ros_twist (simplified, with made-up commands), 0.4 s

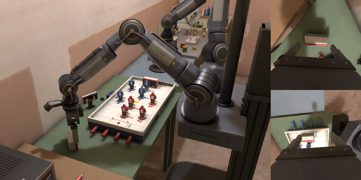R 331 -226 184, 0 0 -100, -100 3 0, 103. L 532 411 67, 0 0 -100, 65 -76 0, 108. Base. Camera -45 1136 746, 34 -81 -47, -92 -38 0

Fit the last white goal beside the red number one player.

right_twist: {linear: {x: -0.001, y: 0.001, z: -0.002}, angular: {x: 0.00, y: 0.00, z: 0.00}}
right_gripper: {position: 0.103}
left_twist: {linear: {x: 0.001, y: 0.001, z: -0.006}, angular: {x: 0.00, y: 0.01, z: 0.01}}
left_gripper: {position: 0.108}
cmd_vel: {linear: {x: 0.000, y: 0.000}, angular: {z: 0.000}}
